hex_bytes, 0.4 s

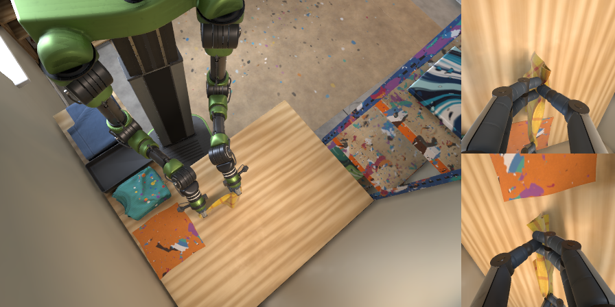R -36 1261 127, 15 97 -20, -47 25 84, 0, tips 0 -2 143, 12 0 145, -12 -1 146. L 106 1261 222, 14 97 -21, 54 -25 -80, 0, tips 0 7 144, 12 -4 146, -12 -5 146. Base. Camera 1399, 7 95 30, 100 -7 0

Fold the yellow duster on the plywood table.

8139078D08E97FC7F7FFF8008008008008008008008008007FA6FD8D17098057FEFEE800800800800800800800800800800800800
